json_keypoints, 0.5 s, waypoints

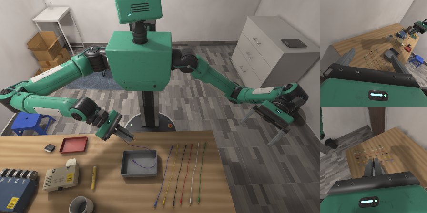R 508 -12 355, 24 78 -58, 96 -29 0, 7. L 500 483 404, 58 -70 -41, -73 -67 11, 110. Camera 808 118 923, -64 -1 -77, -2 100 0
{"right": {"points": [479.1, -105.9, 423.6, 495.2, -8.2, 354.5, 520.8, -16.0, 354.6]}, "left": {"points": [430.0, 567.3, 452.6, 451.9, 439.2, 410.8, 547.3, 526.3, 396.2]}}

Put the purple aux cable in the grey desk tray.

{"right": {"points": [486.8, -57.6, 317.7, 467.4, 35.4, 243.6, 487.2, 37.5, 243.8]}, "left": {"points": [429.8, 567.3, 452.4, 451.8, 439.3, 410.6, 547.2, 526.4, 396.2]}}
